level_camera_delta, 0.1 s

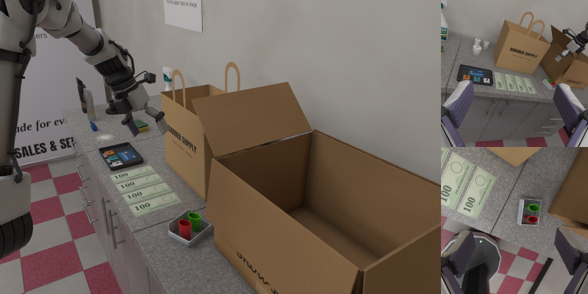R -188 373 866, 35 93 9, 85 -28 -46, 96. L -782 283 1042, 96 11 25, 28 -36 -89, 96. Camera 648, 0 43 90, 100 0 0

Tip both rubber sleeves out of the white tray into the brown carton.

R512551476510503501500 L501500500500500500500
